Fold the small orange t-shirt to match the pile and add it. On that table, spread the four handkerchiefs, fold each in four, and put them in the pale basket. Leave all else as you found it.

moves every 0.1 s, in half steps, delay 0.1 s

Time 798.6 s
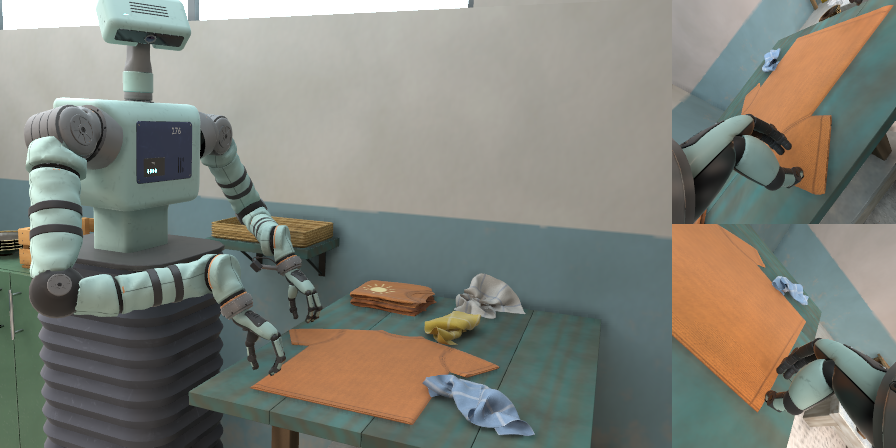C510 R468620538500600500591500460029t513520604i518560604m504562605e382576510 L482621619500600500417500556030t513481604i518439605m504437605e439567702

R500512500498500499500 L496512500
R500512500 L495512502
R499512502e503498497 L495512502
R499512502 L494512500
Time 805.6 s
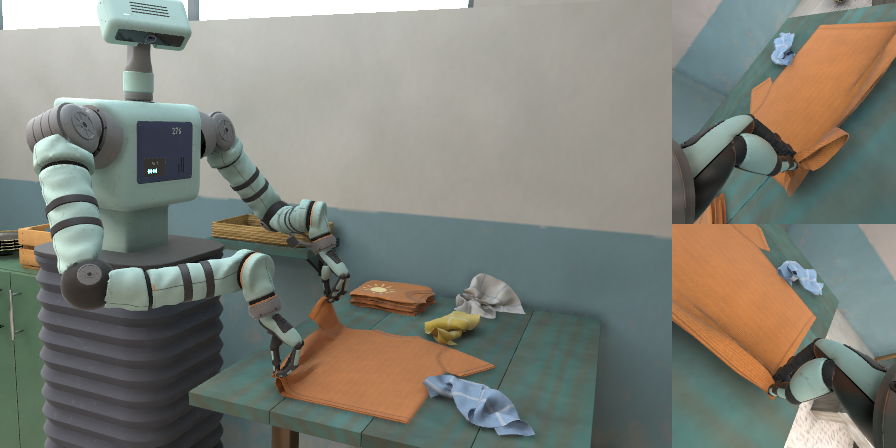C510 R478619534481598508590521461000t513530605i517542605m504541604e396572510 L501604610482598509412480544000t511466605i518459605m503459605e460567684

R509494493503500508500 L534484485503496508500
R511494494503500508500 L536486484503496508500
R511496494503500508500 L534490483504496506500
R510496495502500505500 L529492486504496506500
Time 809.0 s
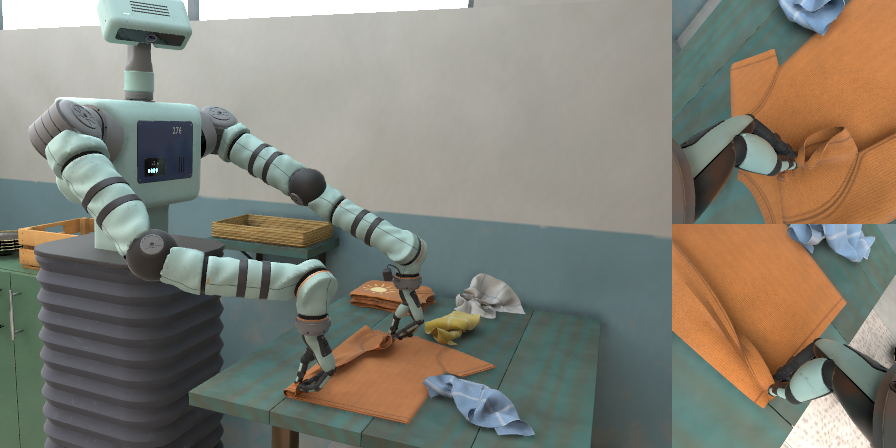C510 R488624529448582523575557467000t513530605i517542605m504541604e420560518 L537621594446583515421444523000t511465605i518459605m503459605e483540624

hold
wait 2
Rt506540476
Rt504534482i498480489m500494496 Lt506468481i496521488m501508494
Rt501512494i500500498m499507500 Lt503490494i499502498m500494499
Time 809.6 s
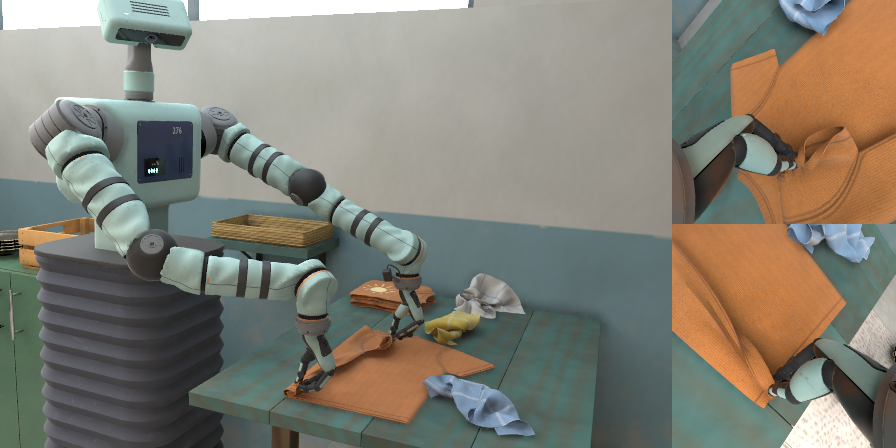C510 R488624529448582523575557466000t513530605i518542605m504541604e420560518 L537621594446583515420444523000t511465605i518459605m504459605e483540624

Rt500490499i500518501m499519501 Lt501514500i500483501m499481501
Rt500484500i500519501 Lt501520500i500480500m499485500
Rt499481500i500519499m500517500 Lt502523501i499479499m499484500
Rt500490500i500508499m500508500 Lt501511500i499490499m500492500
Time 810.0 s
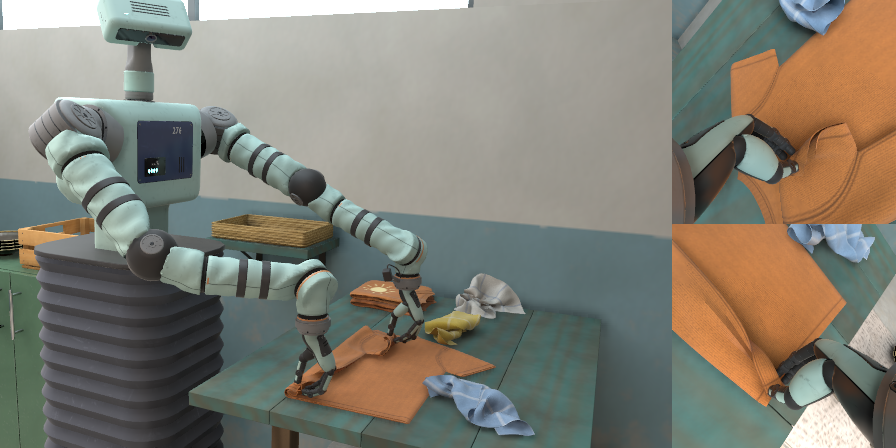C510 R488624529448582523575557466024t513521604i518559606m503558605e420560518 L537621594446583515420444523024t512478605i519442606m504442605e483540624

Rt500497500 Lt500503500i499497500m500496500
Ri500499500
Ri500499500
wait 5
Le501514515
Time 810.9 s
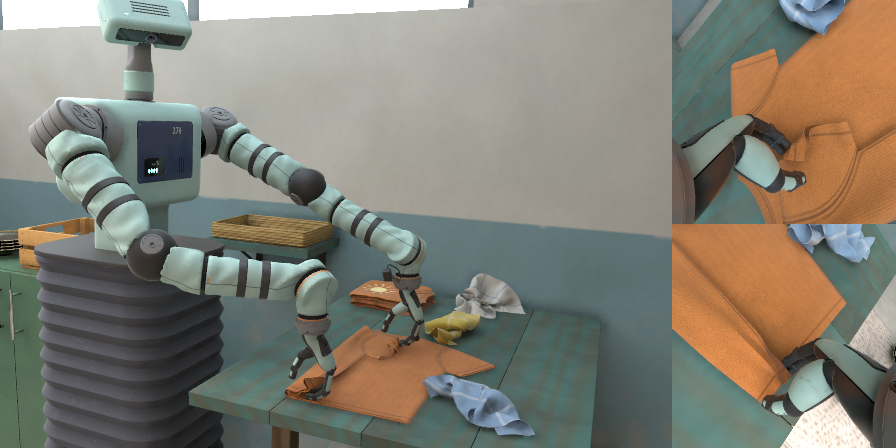C510 R488624529448582523575557466035t513515604i518563605m503564605e420560518 L537621594446583515420444523036t513485605i517436605m504436605e483540624

R497496501499500497500 L495494502501500498500e501530537
R499496502498500495500 L497494503500500496500e501532541
R499494502498500493500 L495496502498500495500e500524534
R499494502497500490500 L495494502497500492500e497520531
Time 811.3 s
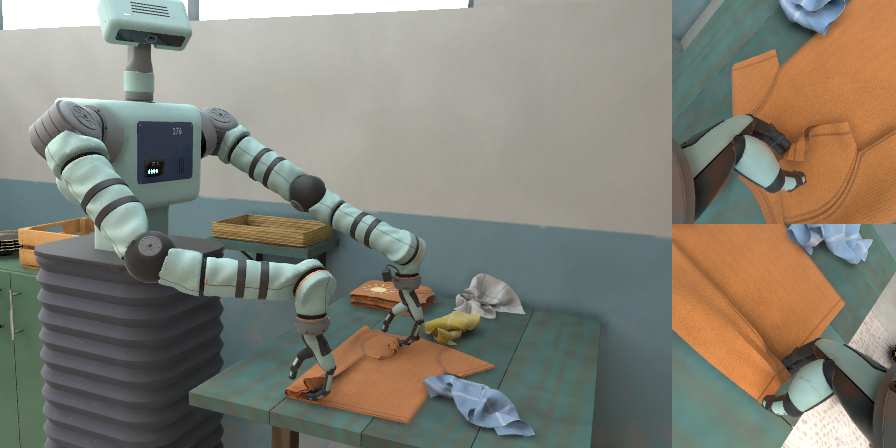C510 R488624529450584522576555466035t513515604i518563605m503564605e419562517 L537621594448584515419446523036t513485605i517436605m504436605e483546633

R498496499495500490500 L497494501496500488500
R501496498493500484500 L500494500494500483500
R505496498491500479500 L504496500493500478500
R510498497490500477500 L511498498491502473500
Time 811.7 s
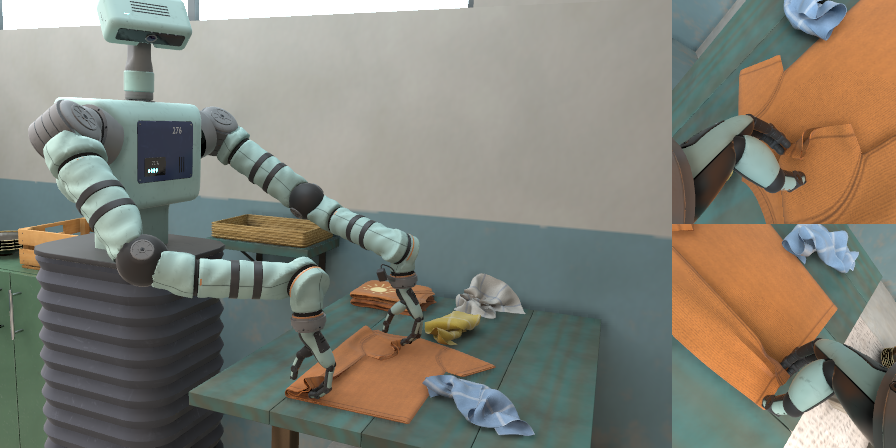C510 R489623529459589518582545464035t513515604i518563605m503564605e415563515 L538621594458590513414456525036t513485605i517437605m504436605e481552642

R514498492490500475500m500499500 L515498495491504473500
R516498491490500475500 L516498491491502473500
R518498492488500476500 L519498490491502473500
R521494491490500477500 L523492490491506473500
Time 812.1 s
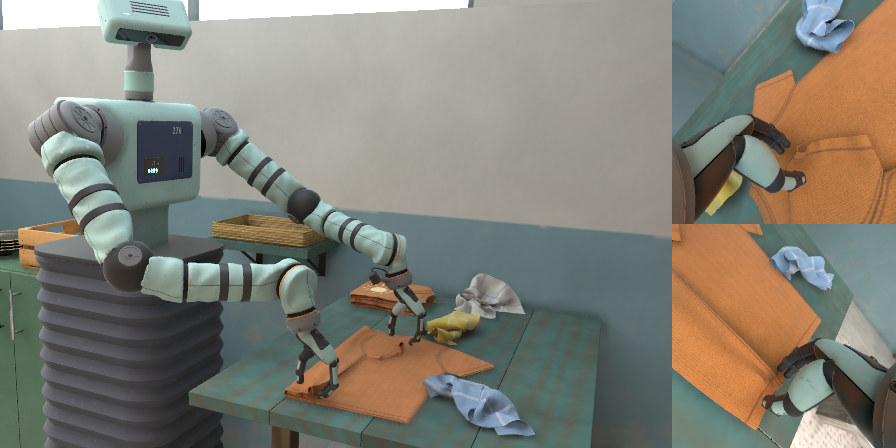C510 R494624527476597511588526461035t513515604i518563605m503563605e411565513 L543622592478597507407476529036t513485605i517437605m504436605e480556648

R526488489492500477500 L531486486491506473500
R527482487491500479500 L526480489492506477500
R524476488492500482500 L516474491492508482500
R521468491494500487500 L506470496494508487500
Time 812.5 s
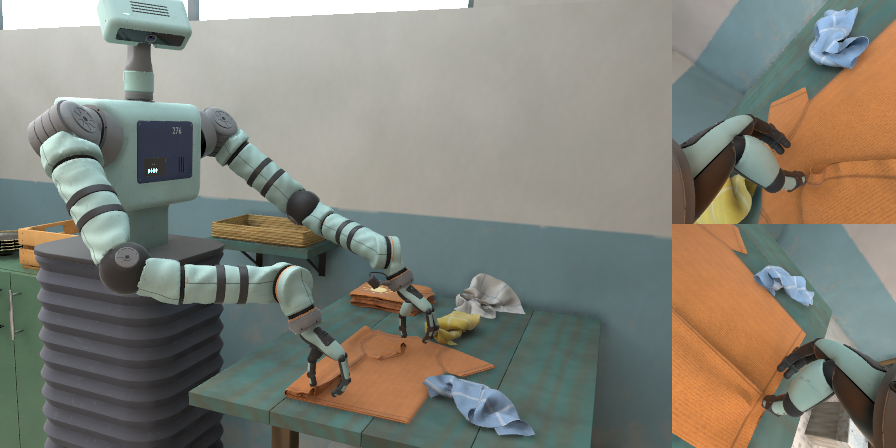C510 R500621524492600504591509460035t513515604i518563605m503563605e410565512 L550619589496600502406495535036t513485605i517437605m504436605e480556650

R518460492497500492500 L499466497
R516454493498500495500e511484487 L494460498501504498500
R511448494498500495500 L490454498500506500500
R506450496 L487458499
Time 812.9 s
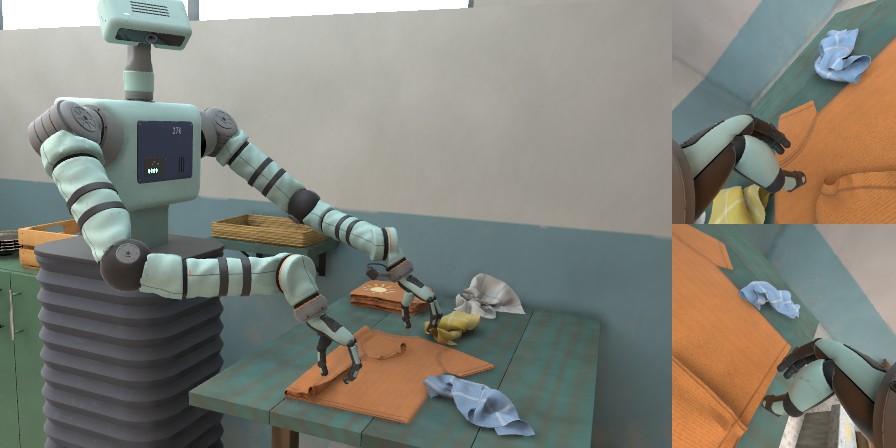C510 R505613522498600501591502460035t513515604i518563605m503563605e412563510 L550611589500600501408500539036t513485605i517437605m504436605e480556654

R503458499499500497500 L489466500500502500500
R500474500 L491480501500502500500
L496490500
hold
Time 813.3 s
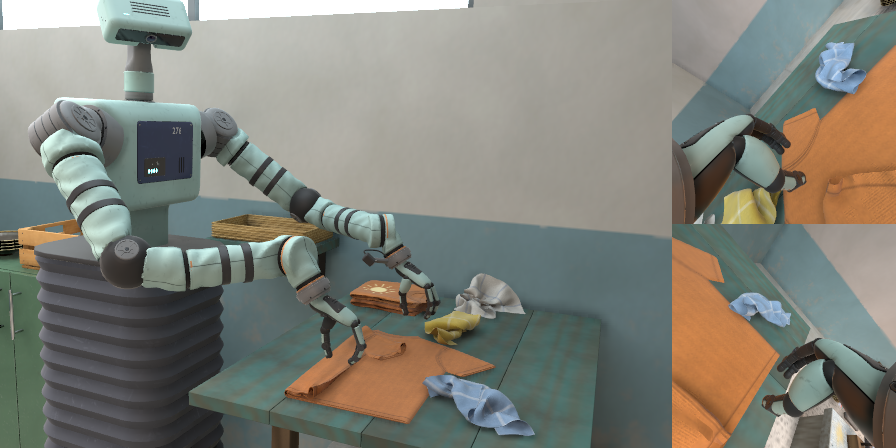C510 R505606522500600500591500460035t513515604i518563605m503563605e412562509 L548606589500600500409500540036t513485605i517437605m504436605e481555656

hold
R497496501
R497494501
hold
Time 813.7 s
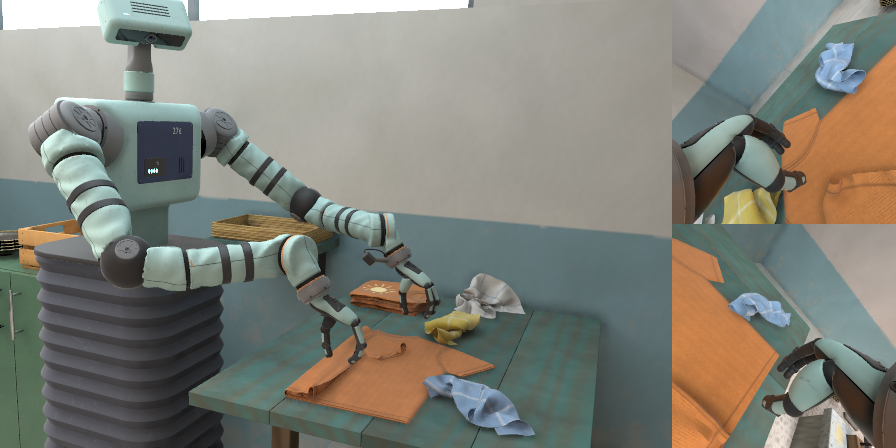C510 R505606522500600500591501460035t513515604i518563605m503563605e412562509 L548605589500600500409500540036t513485605i517437605m504436605e481555656

Re503506497 Le507500503
Re504512495 Le509506504
Re504516495 L498494499e507514503
Re504516495 L498492499e507514503
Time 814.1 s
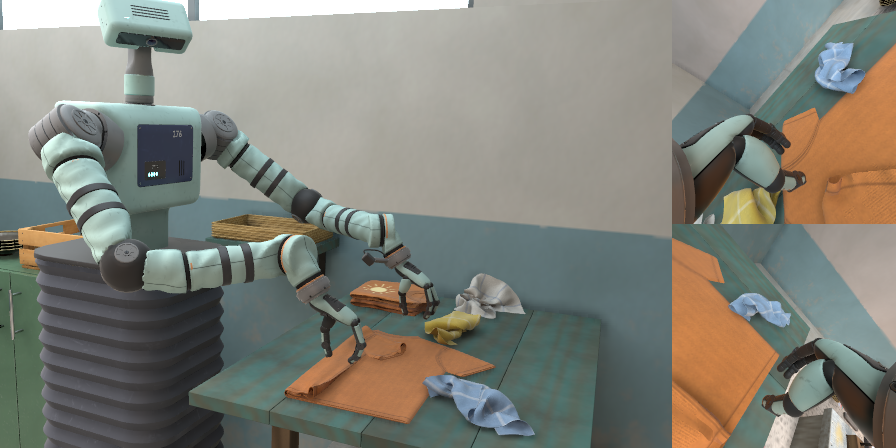C510 R505606522500600500591500460035t513515604i518563605m503563605e413564508 L548605589500600500408500540036t513485605i517437605m504436605e482557657

R498494499e505518493 Le507518503
Re507522494 Le509520504
Re507526494 Le511522504
Re509528493 Le512526502
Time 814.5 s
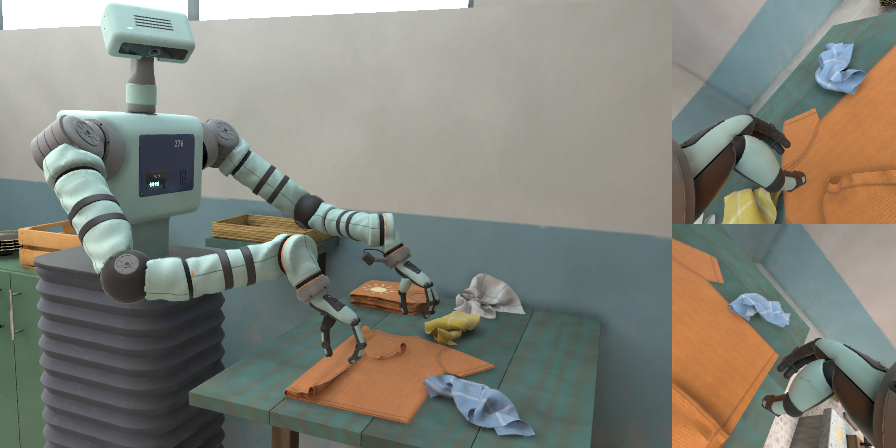C510 R505605522500600500591500460035t513515604i518563605m503563605e414569506 L548605588500600500408500540036t513485605i517437605m504436605e484561659

Re509530493 Le512528502
Re512532492 L499494502e514528503
Re514534492 Le516530504
Re514536492 L498494499e516532502
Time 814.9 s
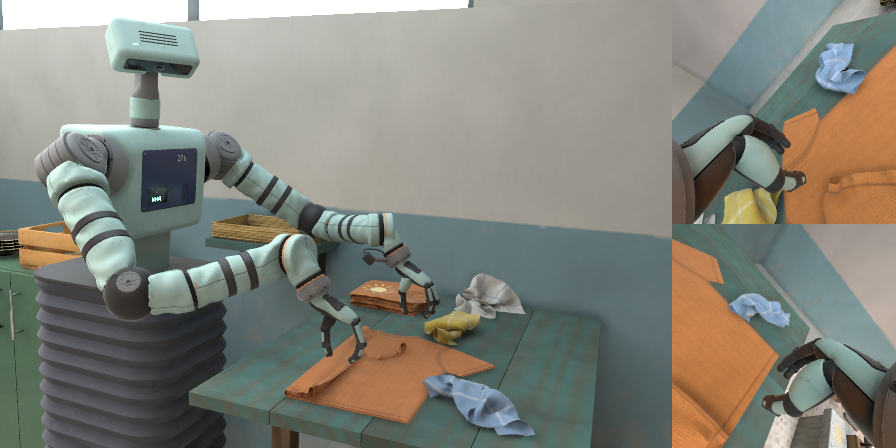C510 R505605522500600500591500460035t513515604i518563605m503563605e416577505 L548605589500600500409500540036t513485605i517437605m504436605e486568661

R499494502e516536493 Le517530500
R499494502e517534494 Le517530500
Re517536494 Le517530500
Re519536495 Le519530501
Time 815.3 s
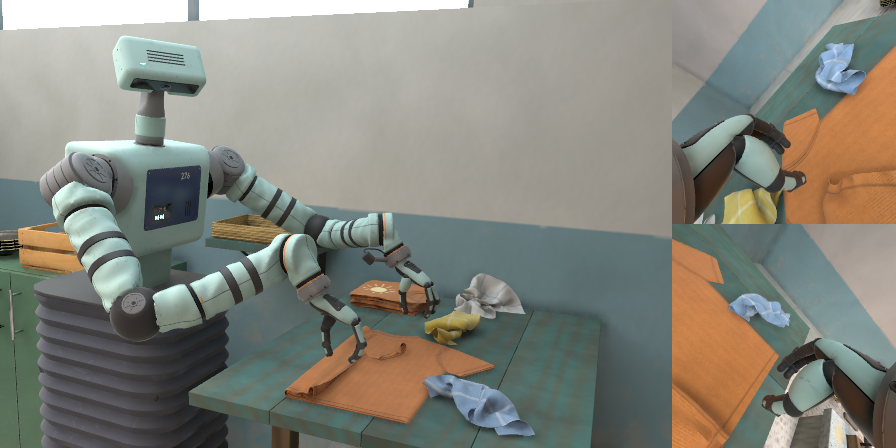C510 R506605522500600500591500460035t513515604i518563605m503563605e419585503 L548605589500600500408500540036t513485605i517437605m504436605e490575662

Re521536495 Le520530499
Re521536495 Le520530497
Re523536496 L497496501e520530497
Re525536497 Le521530495
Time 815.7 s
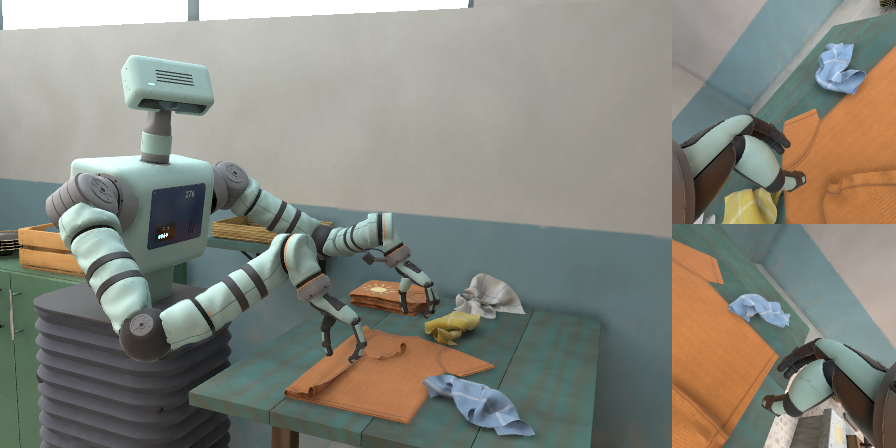C510 R506605522500600500591500460035t513515604i518563605m503563605e423593502 L548605589500600500408500540036t513485605i517437605m504436605e494582662

Re527536498 Le523528496
Re527536498 Le523528496
Re529536498 Le524528494
Re530536499 Le524528494
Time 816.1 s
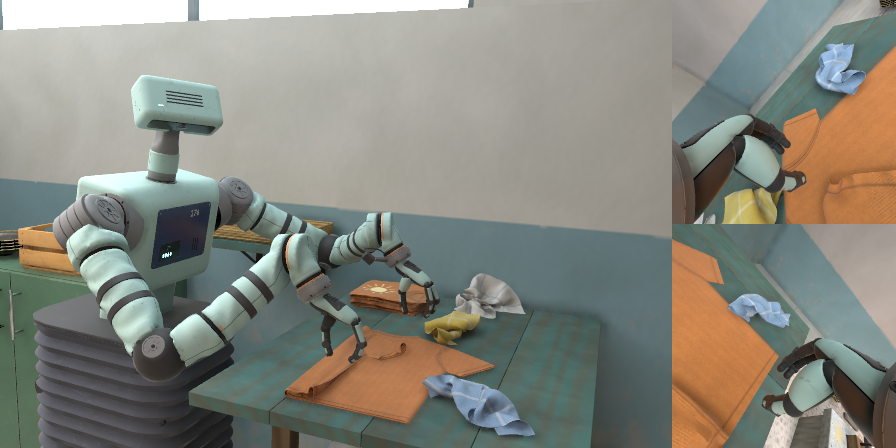C510 R506605522500600501592500460035t513515604i518563605m503563605e429602501 L548605589500600500408500540036t513485605i517437605m504436605e499589662

Re531534497 Le524528492
Re533532498 Le526526493
R497498501e534532496 L497498501e526524493
Re533526492 Le526524493
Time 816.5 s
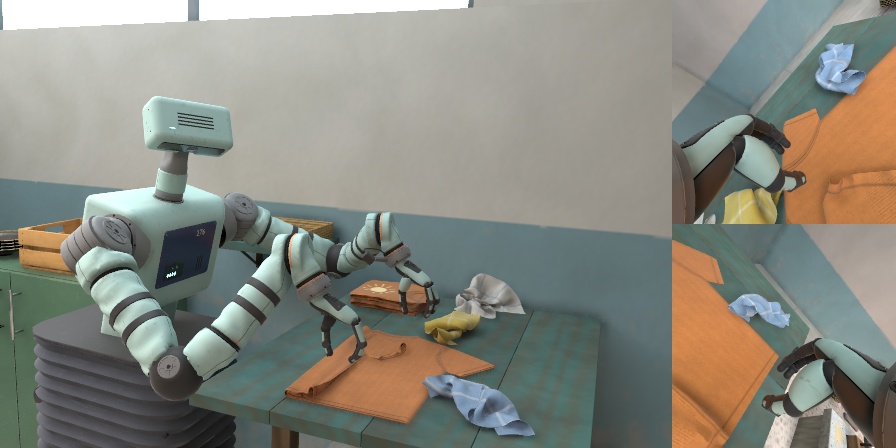C510 R506605522500600500591500460035t513515604i518563605m503563605e436609501 L548605589500600500408500540036t513485605i517437605m504436605e505594661

Re528516487 Le522518493
Re520508486 Le517514494
R496496500e515504484 L496498499e513510494
Re510502485 Le511512494
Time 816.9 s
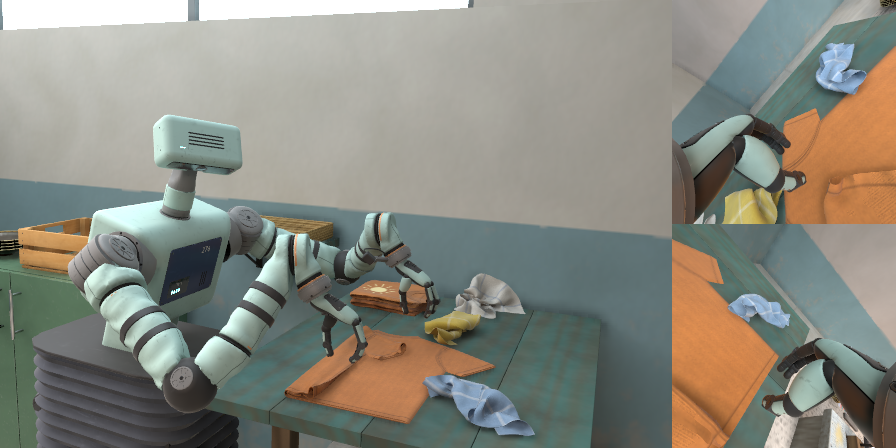C510 R506605522500600500591500460035t513515604i518563605m503563605e441611497 L548605589500600500408500540036t513485605i517437605m504436605e509597661

R496500500e509502488
R497500501500500500500e507504494
Re504506500
hold
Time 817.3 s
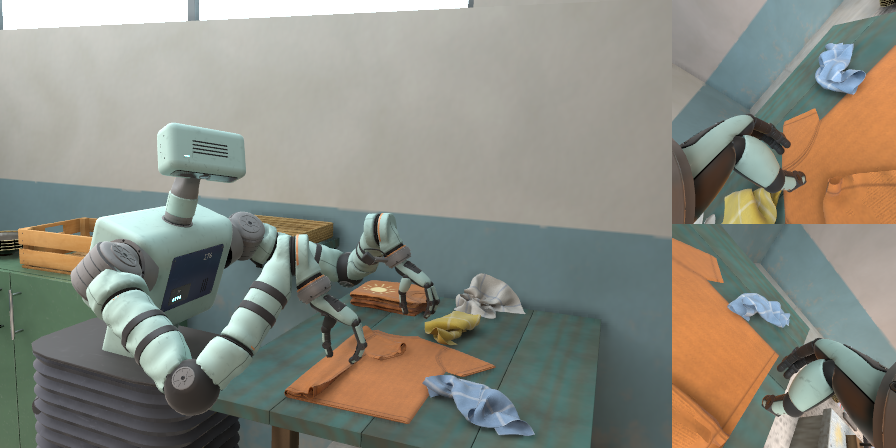C510 R506606522500600500591500460035t513515604i518563605m503563605e443610493 L548605588500600500408500540036t513485605i517437605m504436605e511598660

hold
hold
hold
R500498500 L503500499
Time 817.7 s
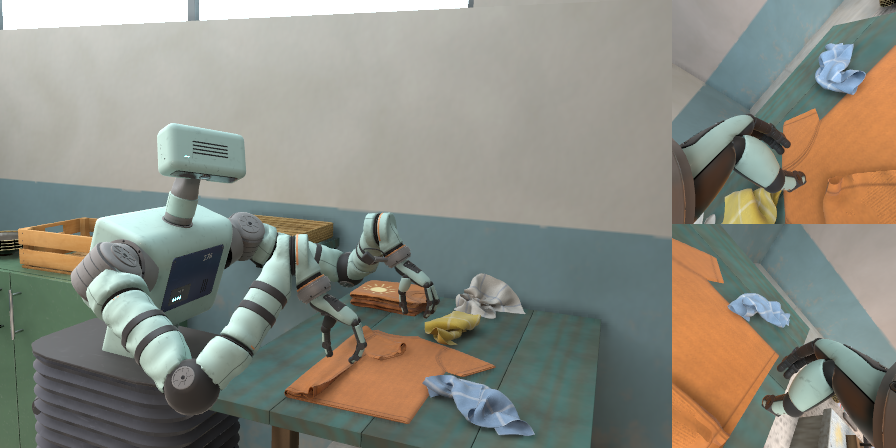C510 R506606522500600500591500460035t513515604i518563605m503563605e443610493 L548605588500600500408500540036t513485605i517437605m504436605e510598660

R513500494t500503500i500498500e505510515 L521502491500498500500
R528504487t500509499i500494499m500497500e508510518 L541506482500496500500
R545510479t500503500i500498500m500499500e509504514 L563512471500494500500
R557516475t500499500i500501500e512500513 L578518464500492500500
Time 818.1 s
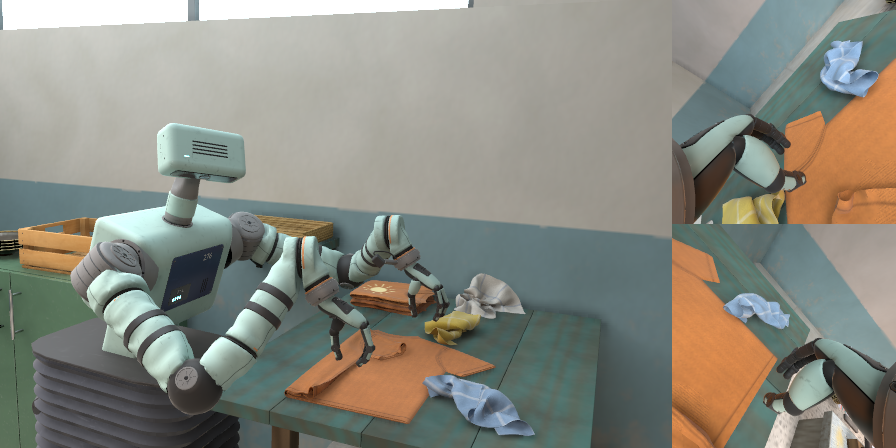C510 R512607519499600500591501460027t513521604i518559605m503561605e444610496 L557607585499600500407499538036t513485605i517437605m504436605e511599654

R557520475 L578524466501490498500
R550524477 L568526469500490496500
R541526482 L557526475499490497500
R534528485 L547530480499490497500
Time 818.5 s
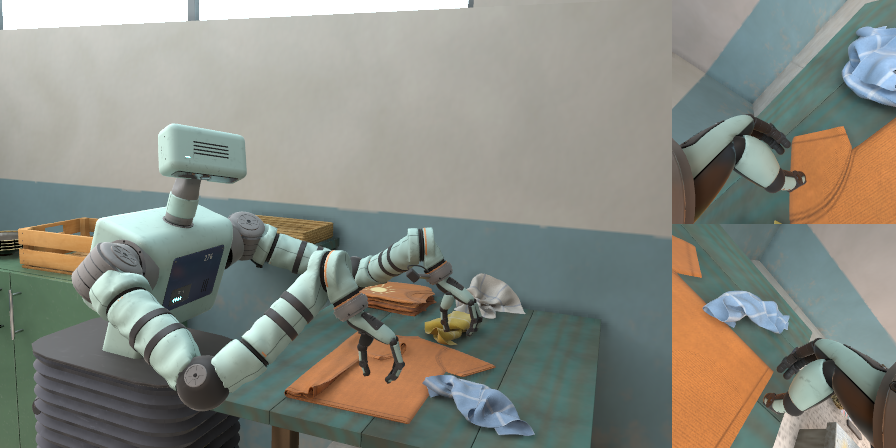C510 R524613514499600500591501460031t513518604i518562605m503562605e447610498 L573613578498600501405498531036t513485605i517437605m504436605e513597642

R528534487 L537536482500492496500
R523542490 L529542486499494497500
R516542493 L521542491499494497500
R510538495 L515538495499494497500
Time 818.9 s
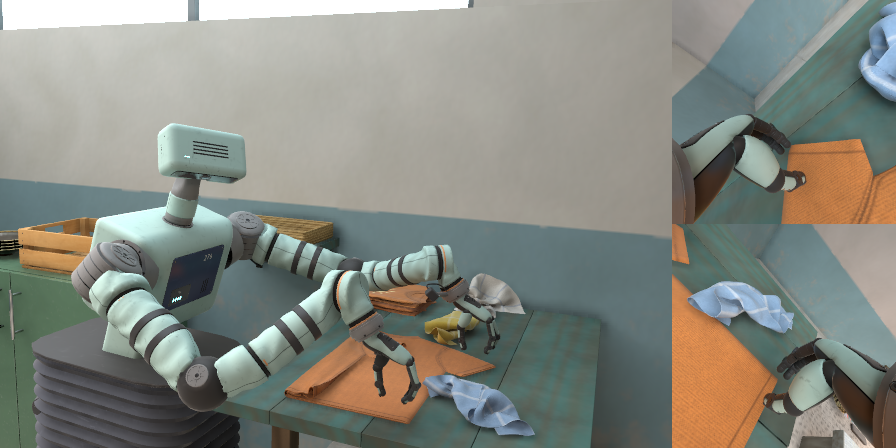C510 R530622512499600500591501460031t513518604i518562605m503562605e446611499 L581622574499600500403499525036t513485605i517437605m504436605e512597636

R503530499 L505530498
R498520499 L498520499
R498512499 L497512501
R497508501 L497508501
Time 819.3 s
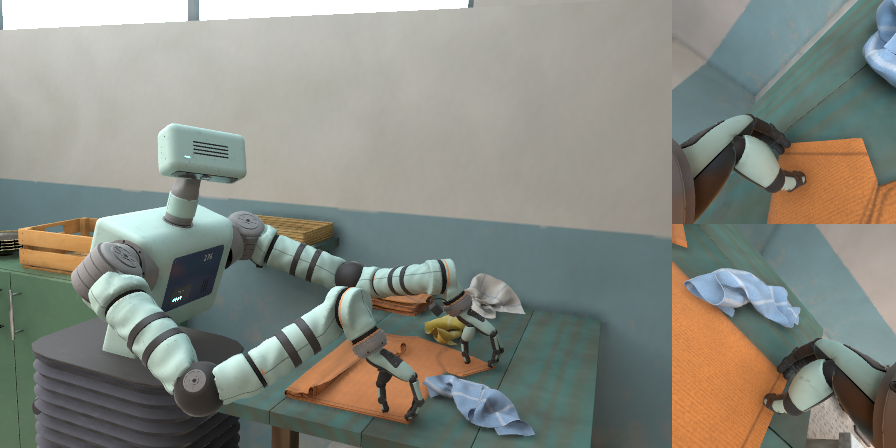C510 R531628511500600500592500460031t513518604i518562605m503562605e445613499 L582628574500600500403500524036t513485605i517437605m504437605e511599635

R497504501 L497506501
R497504501 L497506501
hold
Rt500499501 Li501501500
Rt500498501m500499501
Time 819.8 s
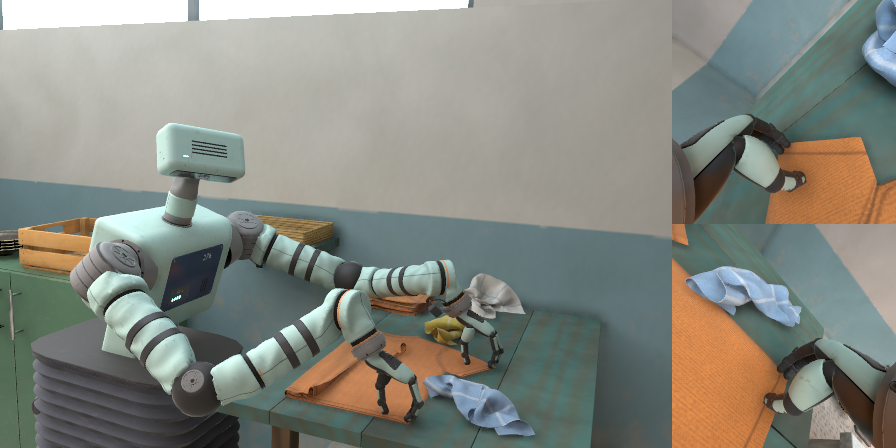C510 R531628511500600500592500460031t513518604i518562605m503562605e445613499 L582628574500600499403500524036t513485604i518437605m504436605e511599635

Lm500501500
Rt500501500i500498500m500498500 L497506501t500497500i500503500m500503500
R497504501t500504500i500496500m500495500 L495506502t500495500i500505500m500505500
R495504502i500496500m500495500 Li500505500m500505500
R495504502t500504500i500496500m500495500 L495506502t500495500i500505500m500505500
R495502502t500504500i500496500m500495500 L492506503t500495500i500505500m500505500
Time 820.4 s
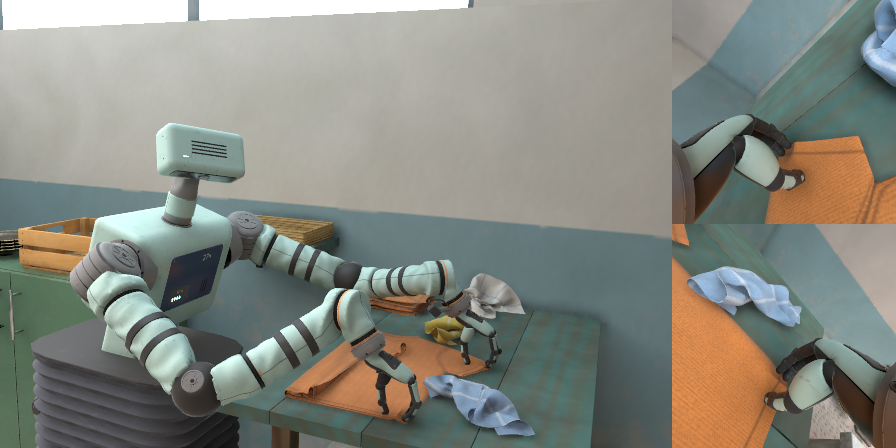C510 R530628512500600500592500460024t512521604i518558605m503557605e444614499 L581628574500600499403500524029t512482605i518440605m504441605e511600635

R495502502t500504500i500496500m500495500 L492506503t500495500i500505500m500505500
R495502502t500504500i500496500m500495500 L494506504t500495500i500506500m500505500
R495502502t500504500i500496500m500495500 L494506504t500495500i500506500m500505500
R495502502t500504500i500496500m500495500 L493506502t500495500i500506500m500505500
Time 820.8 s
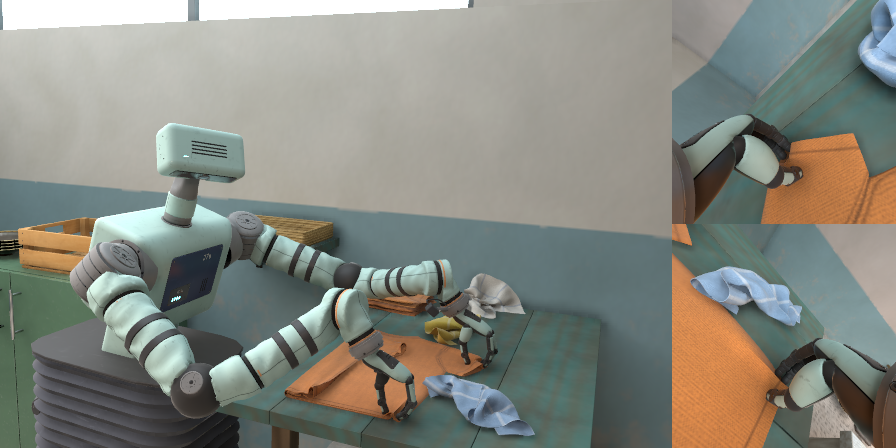C510 R529628512500600500591500460015t512525604i518553605m503551605e444614499 L580628574500600499403500524018t513477605i518446606m504447605e511601636

R493502502t500504500i500496500m500495500 L493506502t500495500i500506500m500505500
R493502502t500504500i500496500m500495500 L492506503t500494500i500506500m500505500
R495502502t500504500i500496500m500495500 L492506503t500494500i500506500m500505500
R495502502t500504500i500495500m500495500 Lt500494500i500507500m500505500
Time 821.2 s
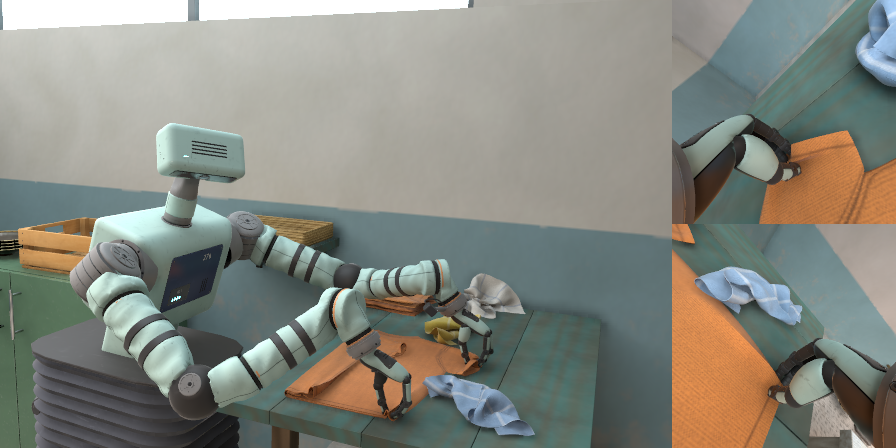C510 R528628512500600500592500460005t513529604i518549605m503546605e443615499 L579628574500600499403500524007t513472605i518452606m504453605e511601637

Rt500505500i500495500m500494500 L495506502t500493500i500507499m500505500
Rt500505500i500495500m500494500 Lt500493499i500507498m500505499
Rt500507499i500494499m500499499 Lt500492499m500506500
Rt500502499i500493498 Lt501488496i499507497m500503498
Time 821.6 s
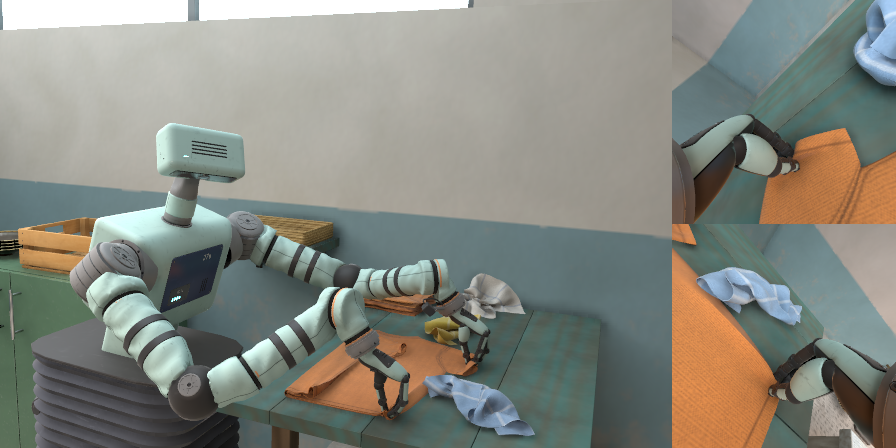C510 R528628513500600500592500460001t512530606i518545606m503542607e443615499 L578628575500600500403500524000t513468606i518457606m504458606e511601638

Rt501512496i499493497m501494497 Lt503473488i497517492m500508495
Rt503527488i498484492m501488495 Lt505461477i496525486m501512492
Rt505539478i497476486m502484492 Lt506459474i496527484m502513492
Rt506541475i497474485m501483491
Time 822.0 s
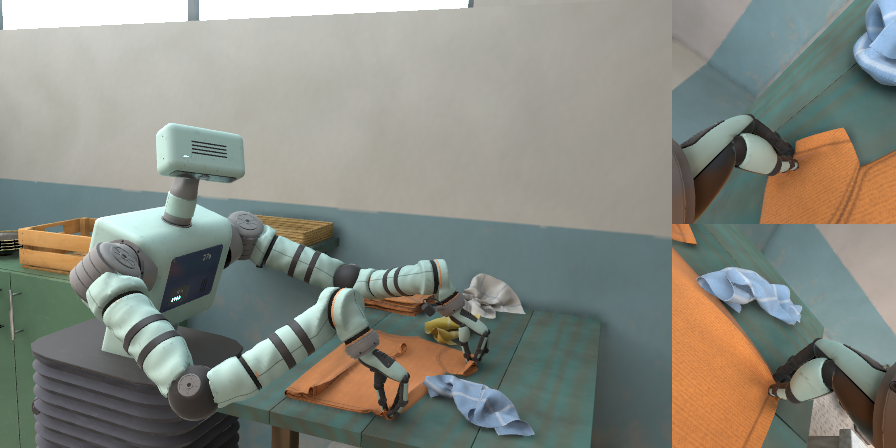C510 R528628513500600500591500460000t513531605i517542605m505542606e443615499 L578628575500600500403500524000t512466605i518458605m503461604e511601637

Rm500483490
L499504502i496527484
hold
R497502501 L499500502
R497498501501500498500 L497492503t508460475
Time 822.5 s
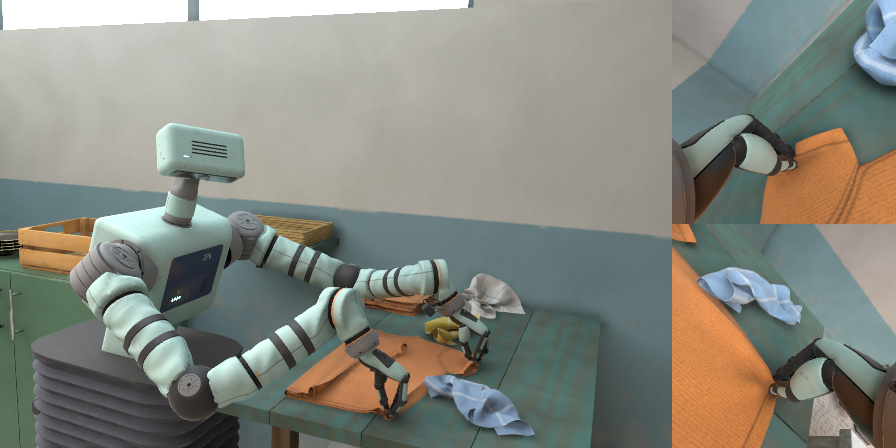C510 R528628513500600500592500460000t513532605i518542605m503540606e443615499 L578628575500600500403500524000t511465605i518459605m503461604e511601638

R496492500499500497500 L492480503501502498500
R494486500497500497500t506540475 L490466505500504496500t508462476
R493482502498500495500 L487458506500504496500m502513492
R490482503498500495500 L482458508500504496500t508462476
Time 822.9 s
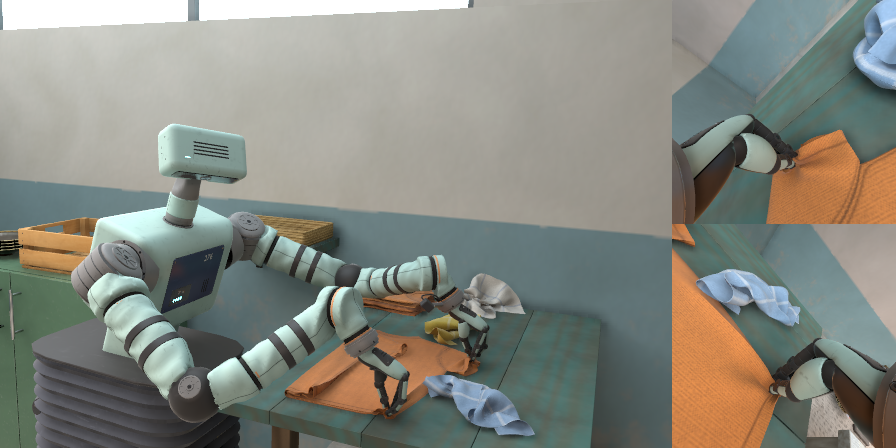C510 R528626512502600499592497460000t513533605i518542606m503539606e443615498 L577623575502600500403502526000t510463604i518459605m503460605e511601640

R490484503498500495500i496474484 L480462507499504497500
R492484503498500493500 L481466510499504497500
R492486503497500492500 L479466511500504496500i495526484
R490488505496500494500 L474466511498506495500
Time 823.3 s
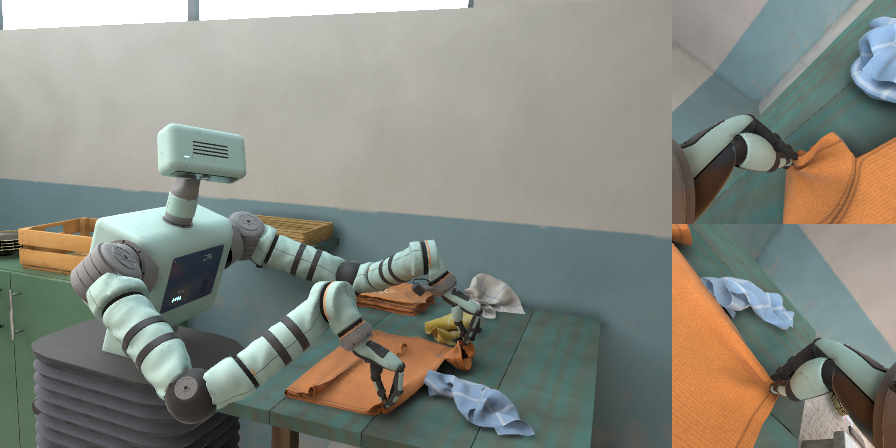C510 R526623513507600497591492460000t514534605i519542606m503538605e441616497 L574615577505600499404505529000t509459603i518460605m503460605e511600643

R488488504498500493500t505539475 L471468514498506495500e501496524
R488488504498500493500 L468470516499504497500
R488490504497500492500 L469474514499504497500
R486492503496500494500 L469478514498506495500
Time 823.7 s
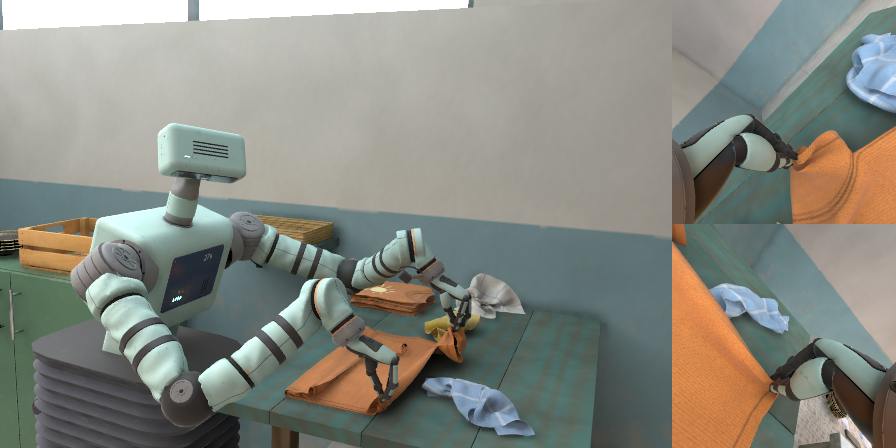C510 R525621514513599495591486460000t514534605i519543606m503539605e439617496 L567609580509600497406509533000t509460603i519460605m503460605e511600649

R485492505498500495500 L466480515498506495500
R487492506498500495500 L466482515498504495500
R488494504496500494500 L466484517498504495500
R485494505497500492500 L464486516498504495500
